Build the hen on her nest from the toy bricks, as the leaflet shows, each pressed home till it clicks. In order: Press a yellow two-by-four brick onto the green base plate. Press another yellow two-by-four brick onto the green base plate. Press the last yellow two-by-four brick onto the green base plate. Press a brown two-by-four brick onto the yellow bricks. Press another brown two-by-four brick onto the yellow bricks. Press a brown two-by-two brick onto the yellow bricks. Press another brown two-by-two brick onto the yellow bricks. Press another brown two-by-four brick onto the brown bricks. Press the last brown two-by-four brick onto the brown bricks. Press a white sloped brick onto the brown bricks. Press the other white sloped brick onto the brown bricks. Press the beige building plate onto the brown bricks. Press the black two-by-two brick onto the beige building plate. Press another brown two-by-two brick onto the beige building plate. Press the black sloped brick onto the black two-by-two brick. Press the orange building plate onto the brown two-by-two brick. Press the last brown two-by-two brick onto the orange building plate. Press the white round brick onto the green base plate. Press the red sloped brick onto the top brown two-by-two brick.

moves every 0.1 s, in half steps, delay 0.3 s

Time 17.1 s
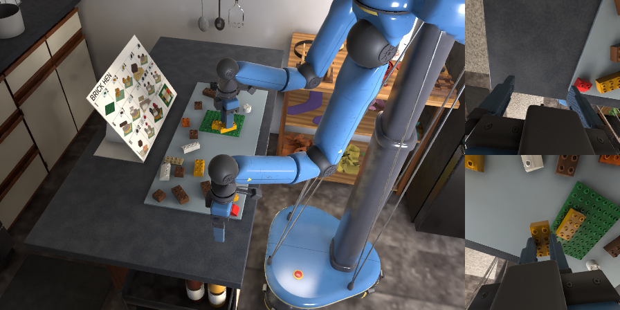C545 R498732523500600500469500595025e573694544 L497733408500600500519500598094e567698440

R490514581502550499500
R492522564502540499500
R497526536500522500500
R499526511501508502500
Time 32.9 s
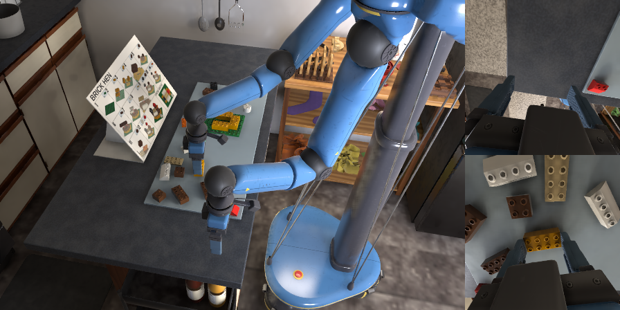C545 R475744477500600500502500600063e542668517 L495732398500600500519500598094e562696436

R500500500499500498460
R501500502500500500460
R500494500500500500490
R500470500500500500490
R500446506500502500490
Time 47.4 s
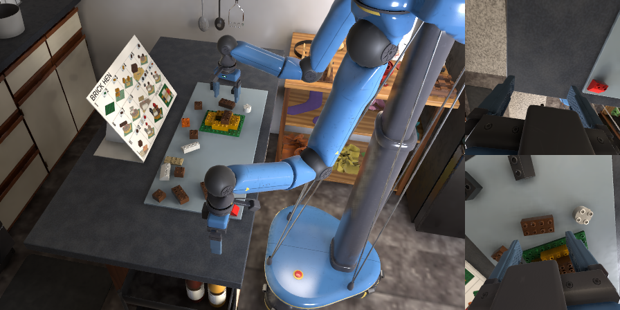C545 R498739568500600499591500458079e576695556 L495732398500600500519500598094e562696436

R500500500500500500500
hold
R500502500
R502516499
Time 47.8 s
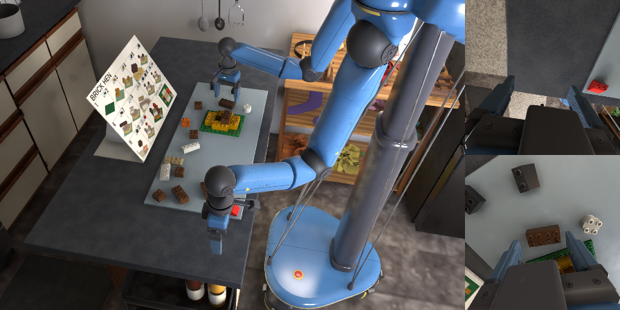C545 R498741569500600500590500457079e576695556 L495732398500600500519500598094e562696436

R502530499
R502530499
R502522499500502500460
R500510500500502500460
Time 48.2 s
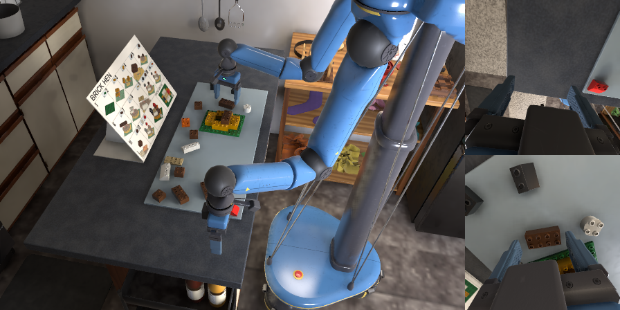C545 R498744569500600500590500457079e577696556 L495732398500600500519500598094e562696436

R500502500500500500460
hold
R500498500500500500460
R500500500500500500490
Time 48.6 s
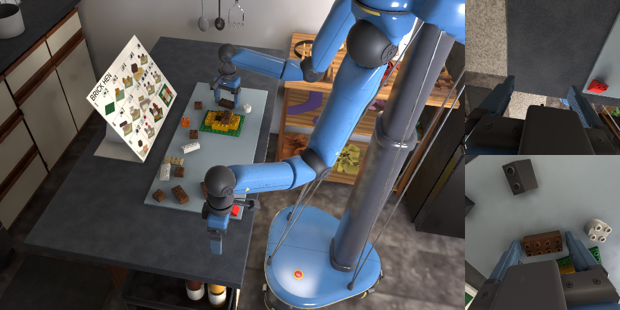C545 R498747569500600500590500456067e577696556 L495732398500600500519500598094e562696436

R500500500500500500490
R502500499500500500490
R502494499
R500470500
R499448498500496500500
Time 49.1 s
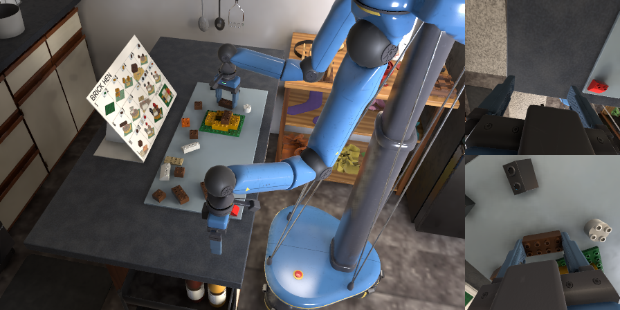C545 R498747569500600500590500456063e577696556 L495732398500600500519500598094e562696436

R495446487500476500500
R492456475500454500500
R490470470500444500500
R491480467499442498500
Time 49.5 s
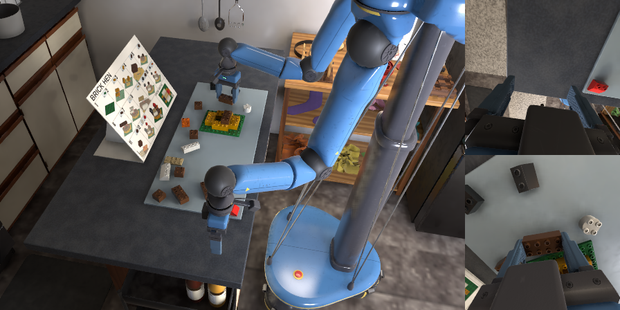C545 R498739568500600500593500464063e576695556 L495732398500600500519500598094e562696436

R490482468499440498500
R490484468500440500500
R490486468500440500500
R490488468498440501500
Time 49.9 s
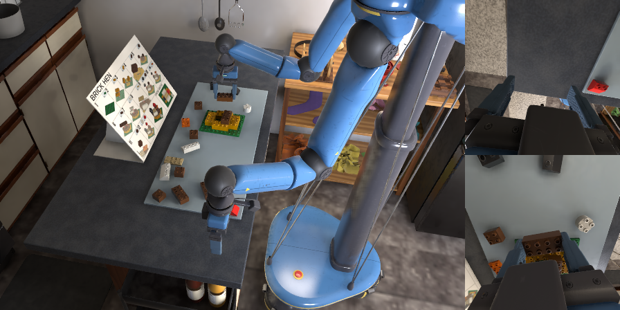C545 R495733560500600500599500513063e573694554 L495732398500600500519500598094e562696436

R490490468498440501500
R491492467500442500500
R491496467500442500500
R490500468500440500500
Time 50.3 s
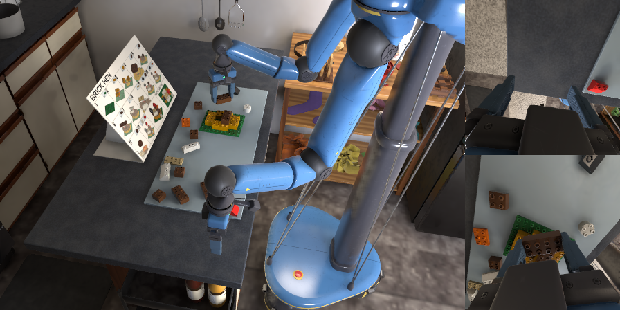C545 R493730554500600500586500551063e570694553 L495732398500600500519500598094e562696436

R490502468500440500500
R490504468500440500500
R490514470500442500500
R491522471500448500500
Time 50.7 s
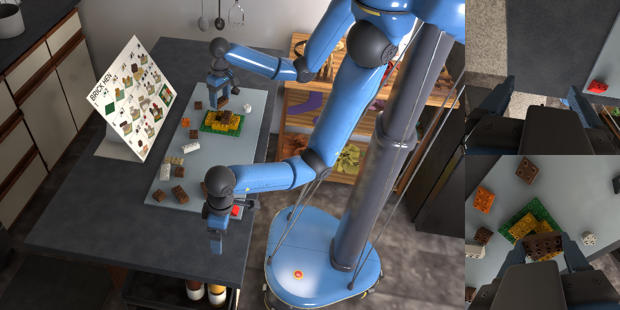C545 R491730547500600500554500584063e568693550 L495732398500600500519500598094e562696436

R495526483498470501500
R498524494498490501500
R502522501
R502520501
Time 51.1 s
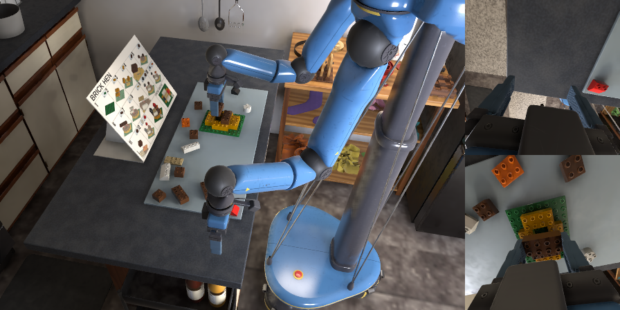C545 R489735541500600500522500598063e567692549 L495732398500600500519500598094e562696436

hold
R500502500
hold
hold
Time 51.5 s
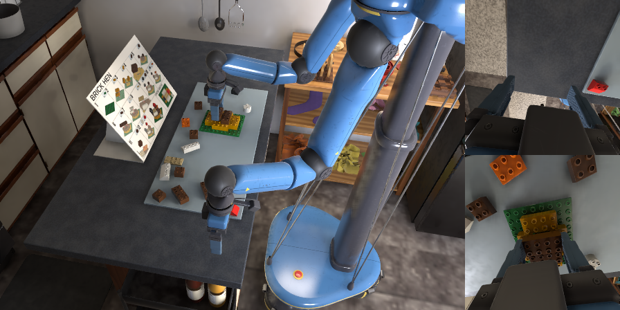C545 R489739541501600499521500598063e568693549 L495732398500600500519500598094e562696436

R504500499
R508502498
R506506498499500498500
R502508499
R500512500
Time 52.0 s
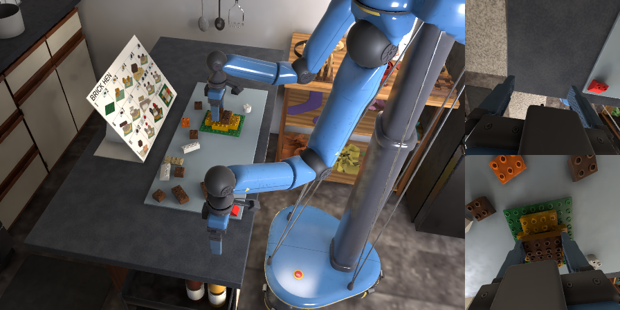C545 R490739541500600500521500598063e568693549 L495732398500600500519500598094e562696436

R500516500
R502520499
R502524499
R502524499
